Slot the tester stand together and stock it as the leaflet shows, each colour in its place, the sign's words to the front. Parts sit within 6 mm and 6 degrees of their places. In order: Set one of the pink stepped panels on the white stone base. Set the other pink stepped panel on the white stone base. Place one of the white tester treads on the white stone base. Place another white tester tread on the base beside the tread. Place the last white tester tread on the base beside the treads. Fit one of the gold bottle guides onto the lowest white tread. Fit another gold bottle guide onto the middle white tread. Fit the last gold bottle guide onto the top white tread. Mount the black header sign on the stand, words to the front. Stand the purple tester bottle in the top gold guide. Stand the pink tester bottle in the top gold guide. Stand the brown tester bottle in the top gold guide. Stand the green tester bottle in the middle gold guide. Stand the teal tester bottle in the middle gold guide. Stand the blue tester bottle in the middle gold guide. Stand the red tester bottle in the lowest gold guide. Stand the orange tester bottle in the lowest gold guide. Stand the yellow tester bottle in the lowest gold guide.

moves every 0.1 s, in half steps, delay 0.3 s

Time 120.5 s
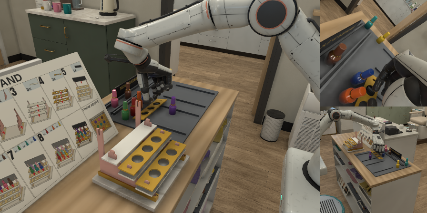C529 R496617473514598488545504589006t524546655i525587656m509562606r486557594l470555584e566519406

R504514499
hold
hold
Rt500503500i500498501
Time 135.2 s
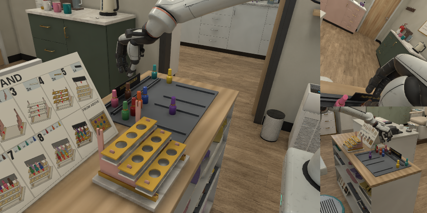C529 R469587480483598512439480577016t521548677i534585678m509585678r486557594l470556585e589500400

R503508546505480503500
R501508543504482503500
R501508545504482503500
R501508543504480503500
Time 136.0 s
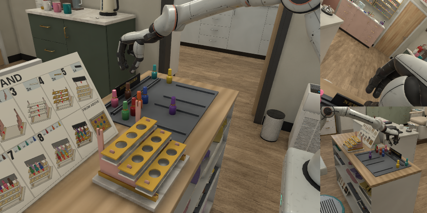C529 R469591501479597512419476553016t521548677i534585678m509585678r486557594l470556585e586507414

R500512508
R502516500
R502518498
R502518498
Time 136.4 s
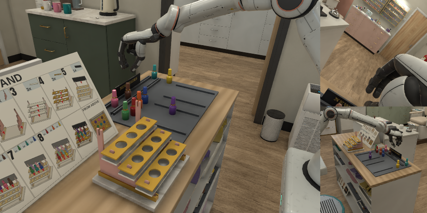C529 R468592508476596512414473544016t521548677i534585678m509585678r486557594l470556585e584512420

R500518498
R500512498
hold
hold
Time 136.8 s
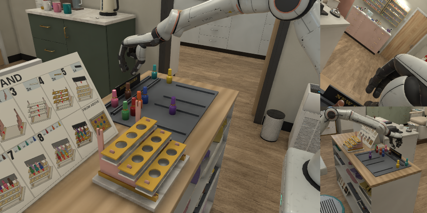C529 R468597508476596511414473544016t521548677i534585678m509585678r486557594l470556585e584513421

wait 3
R501498496
hold
R500498498
hold
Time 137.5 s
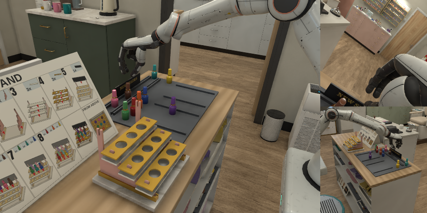C529 R468598508476596512414473544016t521548677i534585678m509585678r486557594l470556585e583513421

hold
R502518498
R502538498
R502548498502500502500
R500540498
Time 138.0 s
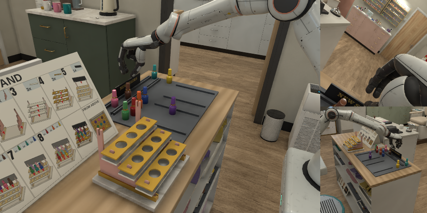C529 R468599508476596512414473544016t521548677i534585678m509585678r486557594l470556585e583513421

R502524498
hold
hold
Rt500503500i500497500m500497500
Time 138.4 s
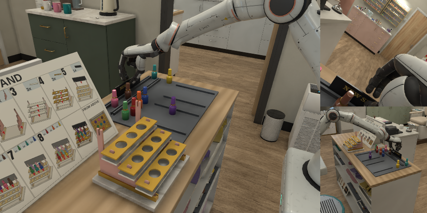C529 R468608508475596512414472544016t521548677i534585678m509585678r486557594l470556585e582515423

Rt500505500i500495500m500495500
Rt500505500i500495500m500495500
Rt500504500i500494500m500495500
Rt500504500i500495500m500495500
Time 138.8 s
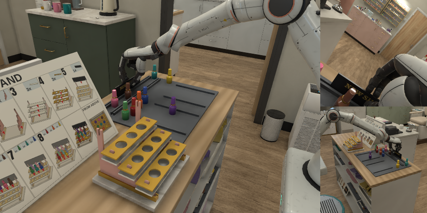C529 R468609508475596512414472544015t521548677i534584678m509585678r486557594l470556585e582516423

Rt500504500i500494500m500495500
Rt499500500i500499500m500498500
Rt501509497i499495498m500497498r500500498l500500499
Rt502518493i498492496m499493496r500500496l500500496
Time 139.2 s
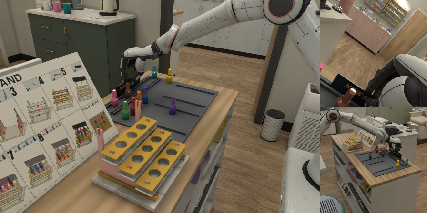C529 R468609508475596512414472544003t522553677i534578678m509578678r486557594l470556585e582516423

Rt503525490i497488495m499490494r500500496l501500496
Rr500500496l501501496
Ri497488495m499490495r500500496l501501496
Rr500500496
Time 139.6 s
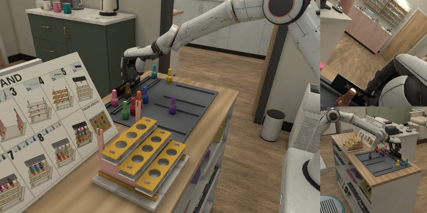C529 R468609508475596512414472544000t522555676i534576678m509576678r486557592l470556583e582516423

Rr500501496l500501497
Rr500501496l500501497
R502492500
R500464498r500501496l500501497
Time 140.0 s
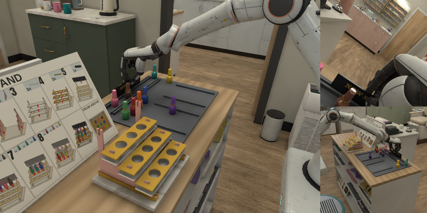C529 R468609508475596512414472544000t522556676i534575678m508576677r486557587l470557578e582516423

R501434494
R504412482500500498500
R507408469499500496500m500490495r499502498l500501499
R507414448494500491500
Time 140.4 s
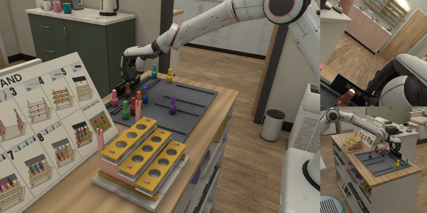C529 R468606508475596512414472544000t521556676i534575678m508576677r486558583l470558575e582515422

R509422428491500484500
R510432414493502484500
R510444406493502486500
R507458397493500486500
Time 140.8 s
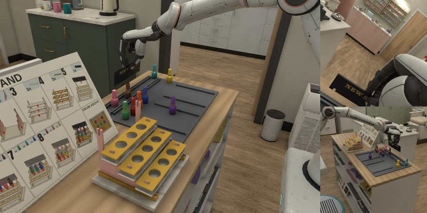C529 R469587501477597510414475544000t521556676i534575678m509576677r486560580l469559573e587508415

R506470395495500487500
R503478388494500489500
R503480388494500491500
R503482390493500492500
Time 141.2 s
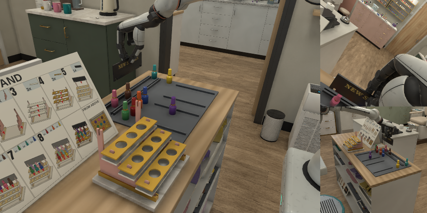C529 R471575481487599506412485546000t522556676i534575678m509576677r486560580l469559573e592500404

R503482388495500493500
R503482388496500491500
R503484390494500491500
R503484390494500491500
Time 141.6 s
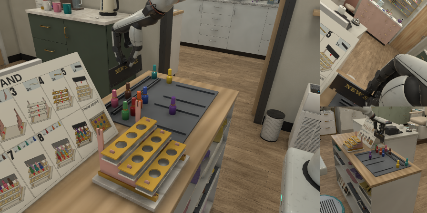C529 R472571457493600503412492547000t522556676i534575678m509576677r486560580l469559573e597495394

R505484391495500493500
R505482389495500493500
R505484391494500491500
R503482390494498491500
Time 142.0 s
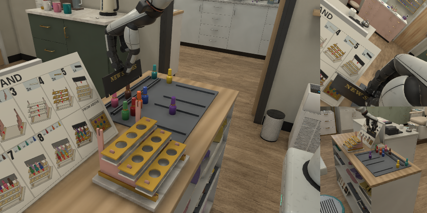C529 R473568433498600500412498548000t522556676i534575678m509576677r486560580l469559573e602493386

R502486392493498492500
R504502415495500493500
R504516444
R502516472
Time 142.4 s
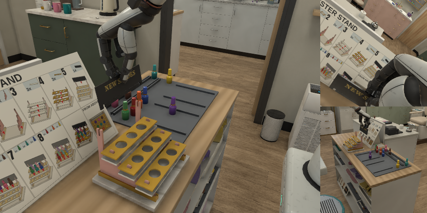C529 R473564409503600497412504548000t522556676i534575678m509576677r486560580l469559573e604492381

hold
hold
hold
R504498501498500500500
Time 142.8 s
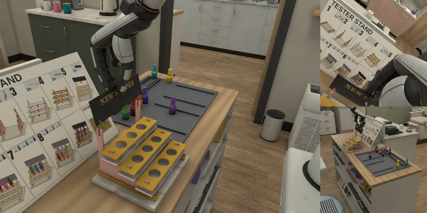C529 R474566395506600496413507548000t522556676i534575678m509576677r486560580l469559573e604492379

R504500501
R502510502498502498500
R502518502499502496500
R502514502499502496500
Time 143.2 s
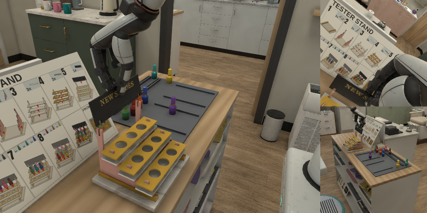C529 R474566395507600495413508548000t522556676i534575678m509576677r486560580l469559573e604492379

R502502500
hold
hold
hold
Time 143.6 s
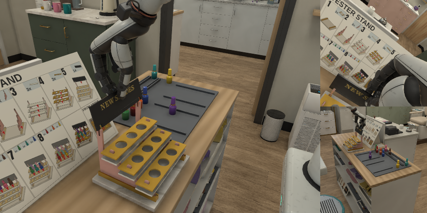C529 R474569395509599494413511549000t522556676i534575678m509576677r486560580l469559573e602492379

hold
R504498503
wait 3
R504504501
R502510500
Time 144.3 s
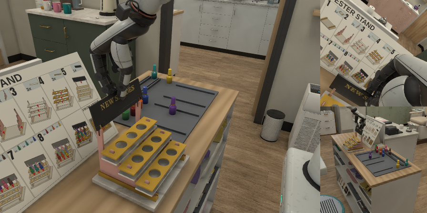C529 R474569395509599494414511549000t522556676i534575678m509576677r486560580l469559573e601492379

R502512500
R502510500
R502508502
R502504502500500502500
R502502502502500502500
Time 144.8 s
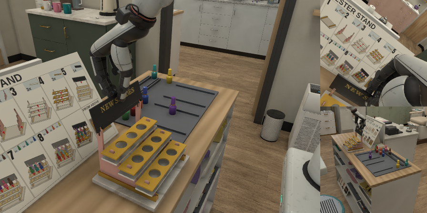C529 R474571395509599494414511549000t522556676i534575678m509576677r486560580l469559573e601493380

R502500500503500505500
R509500498507500514500
R515500495512502521500
R518500494513500523500
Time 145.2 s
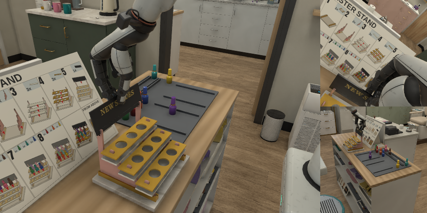C529 R473573396509599494413510549000t522556676i534575678m509576677r486560580l469559573e601493380

R516504493512500521500
R513508495508500518500
R511510496505500513500
R507512497503500507500
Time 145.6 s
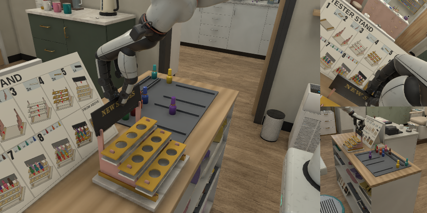C529 R475574395496600502413495550000t521556676i534575678m509576677r486560580l469559573e610491378

R504510499
R502506500
hold
hold
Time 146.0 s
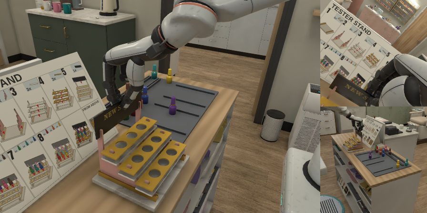C529 R476576394485599506414484549000t521556676i534575678m509576677r486560580l469559573e615490378

hold
Rt501512496i499494498m500495498
Rt500499500i500499500m500499500
Ri500501500m500501500
Rt500499500i500502500m500502500
Rt500499500i500503500m500503500
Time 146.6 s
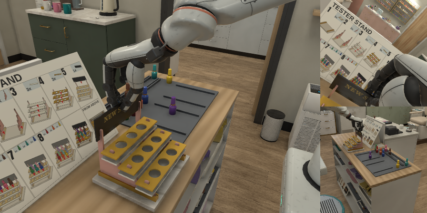C529 R476577394486599506414484549000t521556676i534575678m509576677r486560580l469559573e615490378

Rt500498500i500503500m500503500
Rt500494500i500507500m500506500r500500504l501498503
Rt500495500m500506500r500498505l500498504
Rr500496507l501497508
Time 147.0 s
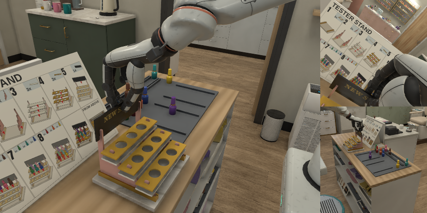C529 R476577394486599506414484549003t521553676i534578678m509578678r486560580l469559573e615490378

Ri500502500r500498508l500499504
R502482502
R502456502r500501505l501500502
R508434510t500497500i500503500m500503500r500500503l501500502
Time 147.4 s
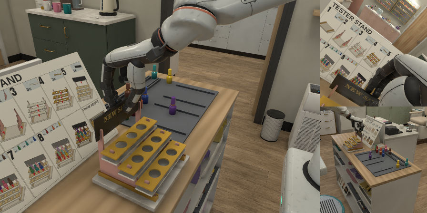C529 R476577394486599506414484549015t521548676i534584678m509585677r486558585l469557577e615490378

R517430524500504500500r500500503l501500502
R529452547498510498500l500500502
R539488567497518495500l500500502
R545518579495524495500
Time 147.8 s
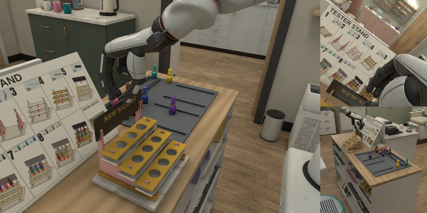C529 R477569395485599507414484549017t521547676i534585678m509586678r486557592l470556581e618489378

R548530582496524497500l501499502
R548536582496522497500
R548540582497520495500
R546544581499522496500
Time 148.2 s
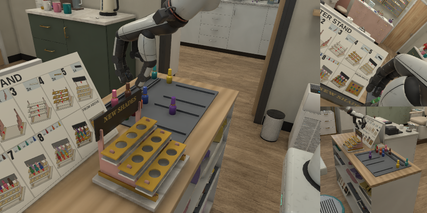C529 R484565408488599506421487560021t521545676i534588678m509588678r486557594l469556583e622489378

R545544579499522496500
R543544577499522496500
R545548577499522496500
R544548575499522496500
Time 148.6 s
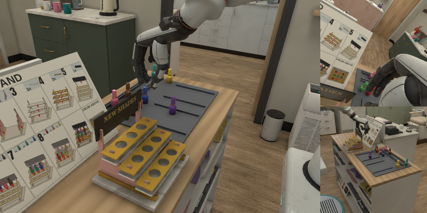C529 R494574426491600504431491572021t521545676i534588678m509588678r486557594l470555585e623489378

R543550577499522496500
R545550577499520496500
R545548575499520496500
R539542567499518496500
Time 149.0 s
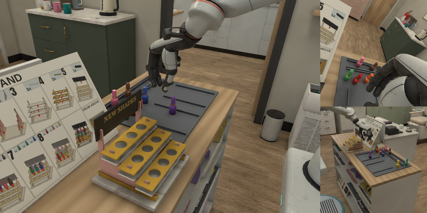C529 R504584442495600502444495582021t521545676i534588678m509588678r486557594l470555585e620489380

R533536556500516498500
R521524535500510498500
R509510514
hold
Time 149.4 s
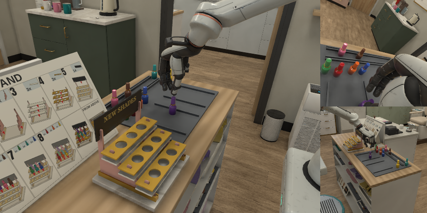C529 R513595458498600499456500590021t521545676i534588678m509588678r486557594l470555585e615490384

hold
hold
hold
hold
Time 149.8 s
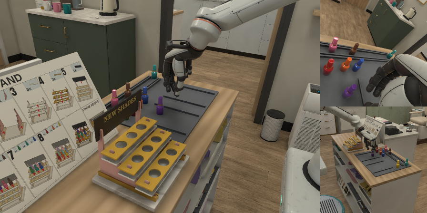C529 R515598463499600499460500592021t521545676i534588678m509588678r486557594l470555585e613490386

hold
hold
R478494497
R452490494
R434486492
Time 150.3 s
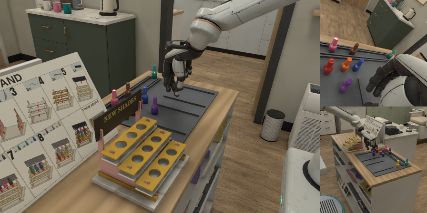C529 R515598463499600500460500592021t521545676i534588678m509588678r486557594l470555585e613490385

R430488491
R446502495
R468518497502500502500
R488514498
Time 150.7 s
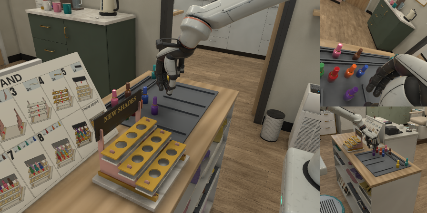C529 R506596462499600500460500592021t521545676i534588678m509588678r486557594l470555585e607492388

hold
hold
hold
R502514500
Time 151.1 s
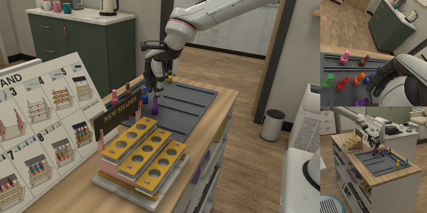C529 R497598461499600500460500592021t521545676i534588678m509588678r486557594l470555585e601494390

R502530500
R502536502
R502530502
R504520499
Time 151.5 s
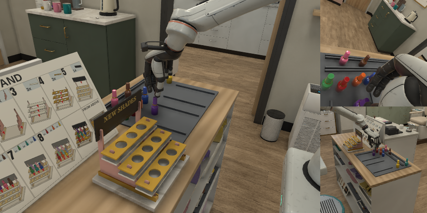C529 R497599461498600500460499592021t521545676i534588678m509588678r486557594l470555585e600494390

R504506499500500500500
hold
Rt500501500i500498500m500498500
Rt500504500i500495500m500496500
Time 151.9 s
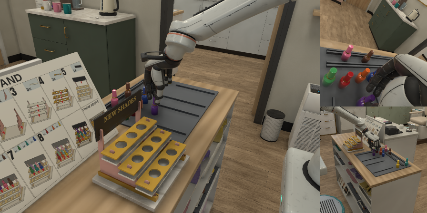C529 R498606462499600500460499592021t521545676i534588678m509588678r486557594l470555585e598495392

Rm500496500
Ri500495500m500496500
Rt500503500i500495500m500496500
Rt500503500i500495500m500496500
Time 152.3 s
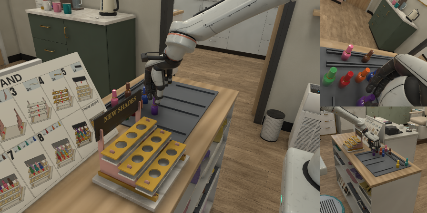C529 R498606462499600500460499592016t521547676i534585678m509585678r486557594l470555585e598495392

Rt500503500i500495500m500495500
Rt500498500i500499500m500495500
Rt500503499i499498499m500499499r500500499
Rt501509497i499497498m499499498r500501496l500501497
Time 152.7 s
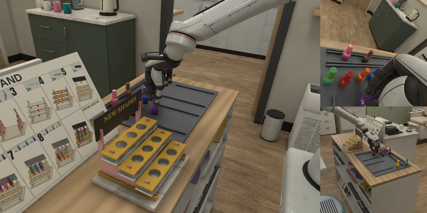C529 R498606462499600500460499592009t521550676i534579678m509581678r486557594l470555585e598495392

Rr500500496l501500496
Rr500500496l501501496
Rt500506499i499496499m500497499r500500496l501501496
Rr500500496
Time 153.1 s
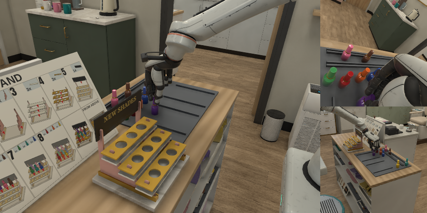C529 R498606462499600500460499592007t521550676i534578678m509580677r486557592l470556583e598495392

Rr500501496l500501497
R502492500t501507498i499496499m500496499r500501496l500501497
R502466498t501508498r500501496l500501497
R503436496i499495499r500501496l500501497
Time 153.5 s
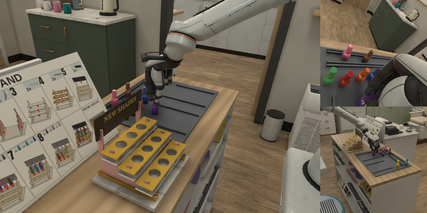C529 R498606462499600500460499592007t521551676i534578678m509580677r486557587l470557578e598495392

R503418486t501509497i499495498m500495498r499501497l500501497
R505416475t501510497i499494498r499501497
R507418457500502500500r499502498l500501498
R510428441498508500500
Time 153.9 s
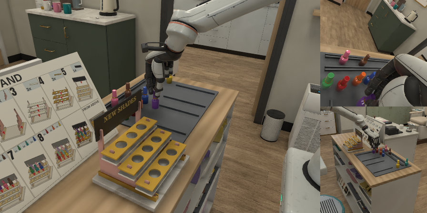C529 R498597461498600500460499592006t521551676i534578678m509580678r486558582l469558574e601494390

R513446429498520500500i498495498r500502499
R513462419498530500500
R516478405498534498500
R518488397498532498500
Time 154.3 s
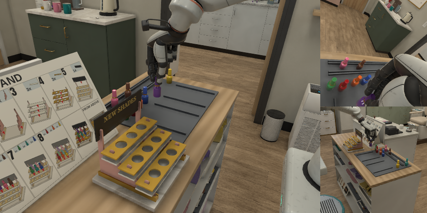C529 R500581451497600500465499594006t521551676i534577678m509580678r486560580l469560572e609491385

R514494393498530498500
R510496394496530497500
R500496394496532497500
R487496395496534497500
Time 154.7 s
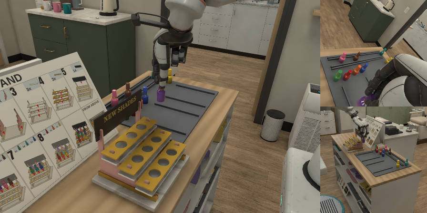C529 R503576430496600501489499599006t521551676i534578678m509580678r486561579l469560572e613490380

R470498400495534497500
R454498407495532497500
R439498413496532497500
R429498422496534497500
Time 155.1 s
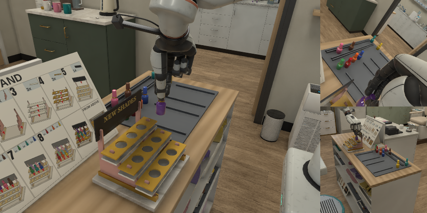C529 R502575407497600501514500599006t521551676i534578678m509580678r486561579l469560572e607491377

R427498429496532497500
R430498436498528500500
R445510450498522502500
R466524466498514502500
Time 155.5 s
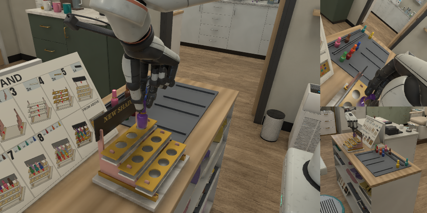C529 R488573388498600500539500592006t521551676i534578678m509580678r486561579l469560572e586499372

R485522485498506502500
R496510497498502502500
hold
R502498500
